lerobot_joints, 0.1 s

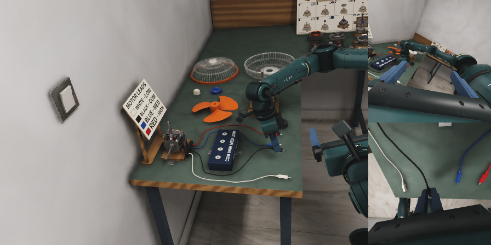R joints 75 48 -79 90 -87 96 40, 455 -242 59, -23 10 -97, 2 -99 -11, 11. L joints 37 32 -7 122 -64 74 -14, 358 81 347, -6 -99 -8, -97 4 23, 110. Torso joints 325. Base. Camera 567 686 781, 16 -83 -53, -98 -9 -16
{"right_j1.pos": 74.9, "right_j2.pos": 48.1, "right_j3.pos": -79.1, "right_j4.pos": 90.5, "right_j5.pos": -86.8, "right_j6.pos": 95.9, "right_j7.pos": 40.3, "right_grip.pos": 10, "left_j1.pos": 37.4, "left_j2.pos": 32.0, "left_j3.pos": -7.1, "left_j4.pos": 122.3, "left_j5.pos": -63.8, "left_j6.pos": 74.1, "left_j7.pos": -14.4, "left_grip.pos": 100, "t1.pos": 324.6, "forward.pos": 0.0, "left.pos": 0.0, "turn_left.pos": 0.0}

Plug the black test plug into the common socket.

{"right_j1.pos": 75.2, "right_j2.pos": 50.5, "right_j3.pos": -77.2, "right_j4.pos": 93.8, "right_j5.pos": -89.4, "right_j6.pos": 91.0, "right_j7.pos": 36.4, "right_grip.pos": 0, "left_j1.pos": 37.4, "left_j2.pos": 32.0, "left_j3.pos": -7.1, "left_j4.pos": 122.3, "left_j5.pos": -63.9, "left_j6.pos": 74.1, "left_j7.pos": -14.4, "left_grip.pos": 100, "t1.pos": 324.6, "forward.pos": 0.0, "left.pos": 0.3, "turn_left.pos": 0.0}
